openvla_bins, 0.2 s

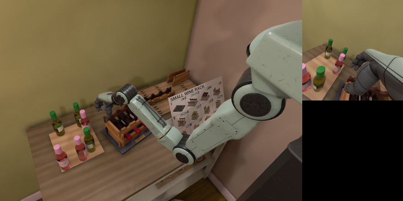R -247 67 1039, -25 73 63, -59 -63 50, 60, tips 19 17 149, 30 95 150, 8 96 150, -13 49 80. Base. Camera 1012, 6 -71 -70

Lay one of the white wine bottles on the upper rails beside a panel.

122 132 118 109 114 145 132 128 128 128 128 128 128 128 128 128 128 128 128 128 128 128
